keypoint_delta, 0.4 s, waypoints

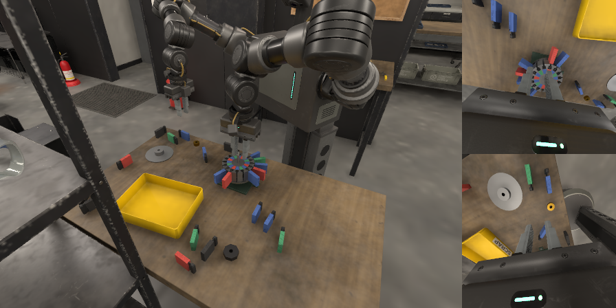R -201 458 900, 0 100 0, 61 0 79, 25. L 23 459 615, -1 100 0, -88 0 48, 25. Base. Camera 641, -1 60 80, 100 1 0

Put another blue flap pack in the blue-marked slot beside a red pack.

R481611570 L547606396501500498503500502
